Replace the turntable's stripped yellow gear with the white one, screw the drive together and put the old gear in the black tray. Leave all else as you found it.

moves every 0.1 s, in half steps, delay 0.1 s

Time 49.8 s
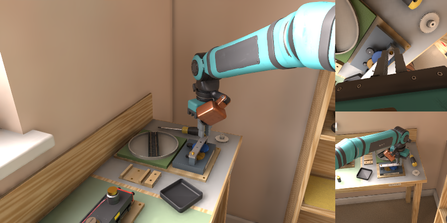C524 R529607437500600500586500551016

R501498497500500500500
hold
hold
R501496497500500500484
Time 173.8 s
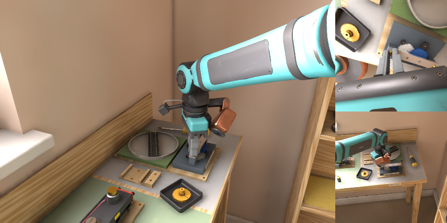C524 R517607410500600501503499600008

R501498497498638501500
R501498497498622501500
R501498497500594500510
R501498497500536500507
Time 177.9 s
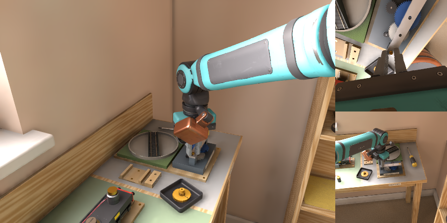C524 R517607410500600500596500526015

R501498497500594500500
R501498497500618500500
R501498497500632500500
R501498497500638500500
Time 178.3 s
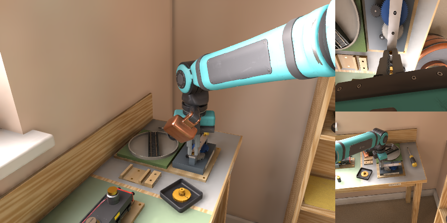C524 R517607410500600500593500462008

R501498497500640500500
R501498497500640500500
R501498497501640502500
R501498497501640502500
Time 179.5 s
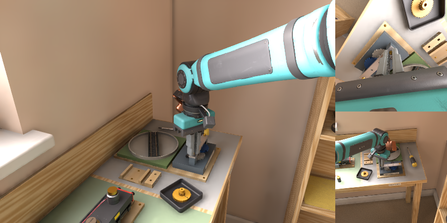C524 R517607410499600500407499464008

R501498497499640498500
R501498497498640501500
R501498497498640501500
R501498497498640501500
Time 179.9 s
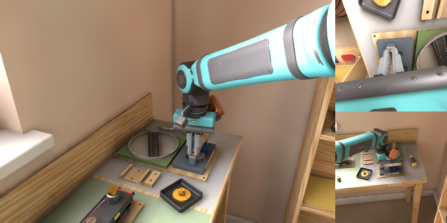C524 R517607410499600500410499544008

R501498497500640500500
R501498497500642500500
R499498498500642500500
R499498498498640501500
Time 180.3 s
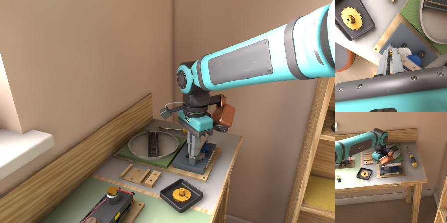C524 R517607410500600501473499596008

R499498498498640501500
R499498498498636501500
R499498498501622502500
R499498498501594502510
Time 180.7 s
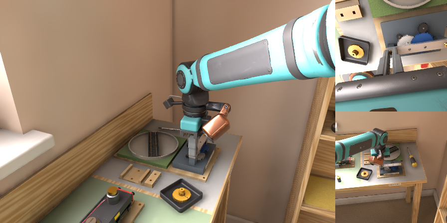C524 R517607410500600500551500586008

R499498498501536502507
R501500497500474500500
R501498497500418500500
R501496497500384500500
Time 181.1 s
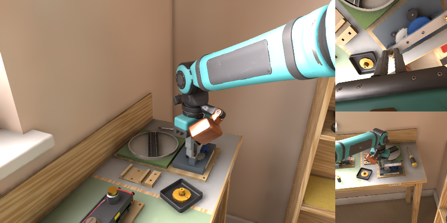C524 R517607410500600500565500576015

R501496497500368500500
R501498497500362500500
R501498497500360500500
R501498497500360500500
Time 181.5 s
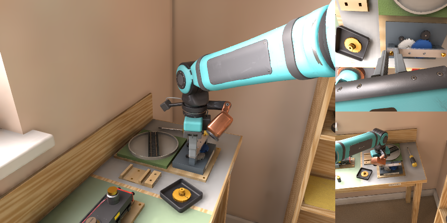C524 R517607410500600500494500600015

R502496499500360500500
R502496499501360502500
R501496497503358501500
R501496497503358501500
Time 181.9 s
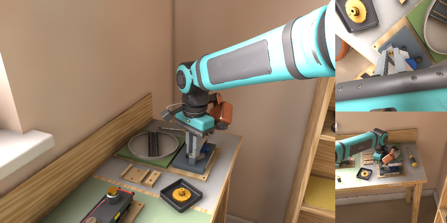C524 R517607410500600500422500563015

R501496497502360499500
R501498497500360500500
R501498497500360500500
R501498497500360500500
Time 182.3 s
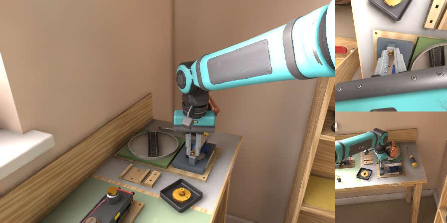C524 R517607410500600500401500485015

R502496499500360500500
R502498499501360502500
R502498499501360502500
R501498497501360502500
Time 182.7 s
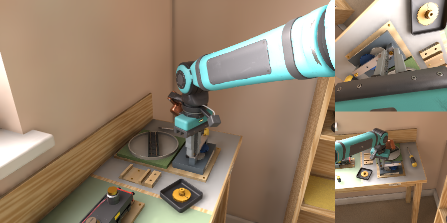C524 R517607410500600500445500417015

R501496497500360500500
R501496497500360500500
R501496497500360500500
R501498497500360500500
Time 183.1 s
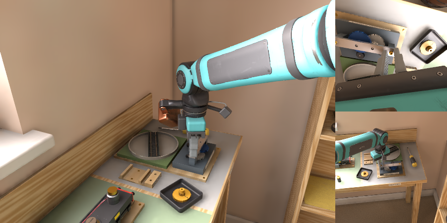C524 R517607410500600500524500403015

R501498497500360500500
R500498500500360500500
R500498500500358500500
R502496499500362500500
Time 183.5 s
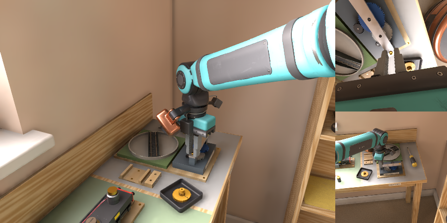C524 R517607410500600500588500452015

R501496497500378500500
R501496497500402500500
R501498497500438500500
R501498497500468500500
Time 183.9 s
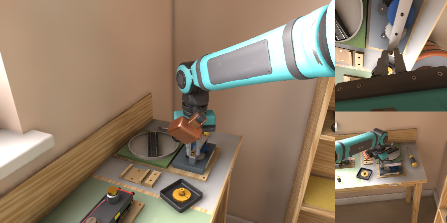C524 R517607410500600500598500519015

hold
hold
hold
hold
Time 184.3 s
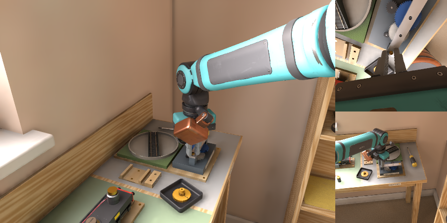C524 R517607410500600500596500527015

R501498497500528500485
R501498497500558500500
R499498498500596500500
R499498498500618500500
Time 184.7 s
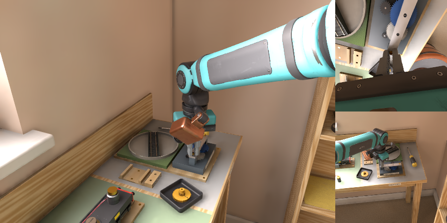C524 R517607410500600500600500500008

R499498498500634500500
R501498497500638500500
R501498497500640500500
R501498497501640502500
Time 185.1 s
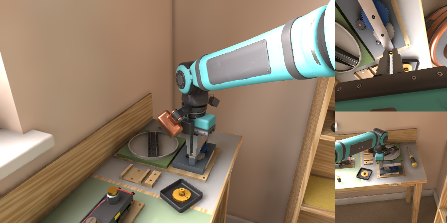C524 R517607410500600499570499428008

R501498497501640502500
R501498497502640499500
R501498497500640500500
R501498497500640500500
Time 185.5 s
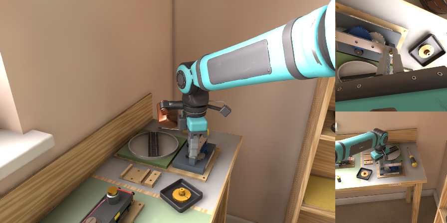C524 R517607410500600500484500401008

R501498497500642500500
R501498497500642500500
R501498497500640500500
R501498497500640500500
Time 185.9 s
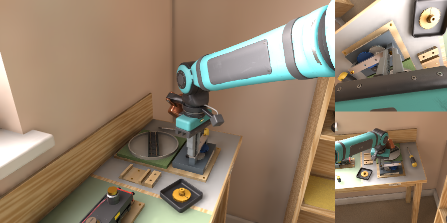C524 R517607410499600500416499446008

R501498497500640500500
R501496497500640500500
R501496497500640500500
R501498497500640500500
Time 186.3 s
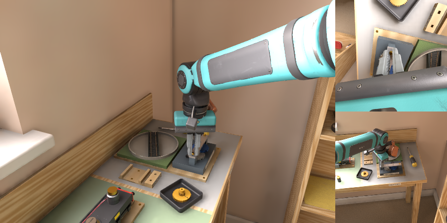C524 R517607410499600500401499515008

R501496497500640500500
R499496498498640501500
R499496498498640501500
R499496498498640501500
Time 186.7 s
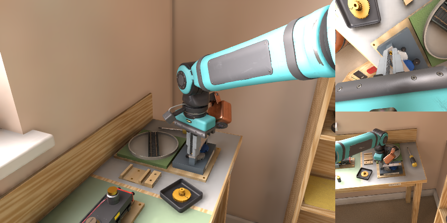C524 R517607410500600500453499588008

R499496498500640500500
R499496498500640500500
R499496498500642500500
R499496498501638502500
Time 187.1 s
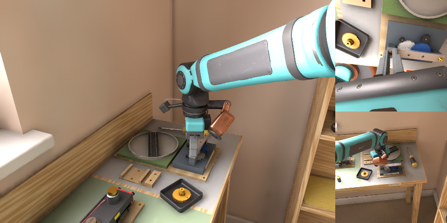C524 R517607410501600501524499597008

R499496498501622502500
R499496498501594502510
R499496498501536502507
R499496498501474502500
